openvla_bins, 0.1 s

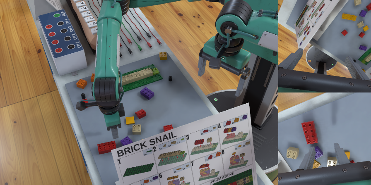R -89 128 1151, 5 66 75, -25 -72 65, 49. L 225 -32 911, 3 66 75, -75 -48 45, 110. Base. Camera 1020, -3 -66 -75

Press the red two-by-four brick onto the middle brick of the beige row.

123 135 122 128 128 128 113 128 128 128 128 128 128 255 128 128 128
